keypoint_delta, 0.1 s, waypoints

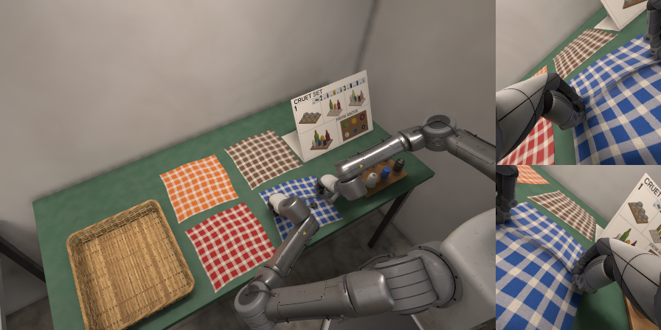R 293 1150 759, -3 100 4, -43 -5 90, 0, tips 18 47 132, 24 62 134, 6 62 135, -11 59 132. L 112 1149 678, 0 100 1, 43 1 -90, 5, tips 17 -41 134, 24 -62 135, 6 -63 135, -11 -57 131. Base. Camera 1165, -1 78 63, 100 1 0

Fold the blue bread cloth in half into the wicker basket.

R500503501502501495502501495t501511495i499492498m500495498r499499500 L500506499502500495499500503t499503501i500501500m500500500r500499500 B500500499
